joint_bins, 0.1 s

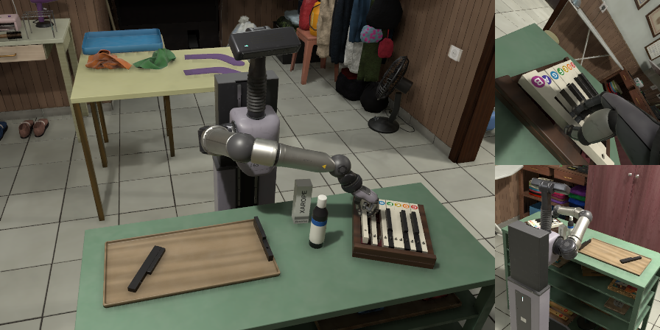R joints 115 -4 74 82 -75 -40 22, 434 264 65, 1 3 -100, 42 91 3, 9, tips 12 28 104, 21 49 106, 5 50 106, -8 36 47. Torso joints 667. Base. Camera 1377 -358 945, -81 20 -55, 23 97 2

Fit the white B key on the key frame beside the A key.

126 128 129 128 125 128 130 0 128 128 128 128 128 128 128 128 128 128 128 128 128 128 128 128
